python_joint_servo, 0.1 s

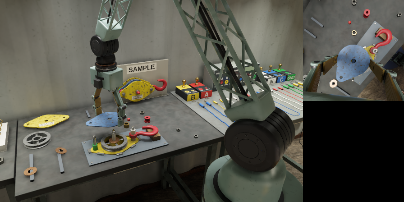R joints 67 32 120 -1 27 85, 280 -602 124, 0 -2 -100, -49 87 -2, 131. Torso joints 147. Camera 520 376 694, -38 -82 -44, -91 42 1
arm.servo_j([1.172, 0.553, 2.091, -0.020, 0.475, 1.478])
arm.gripper.move(0.131)
torso.move(0.147)

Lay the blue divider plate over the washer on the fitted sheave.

arm.servo_j([1.147, 0.523, 2.167, 0.000, 0.449, 1.493])
arm.gripper.move(0.117)
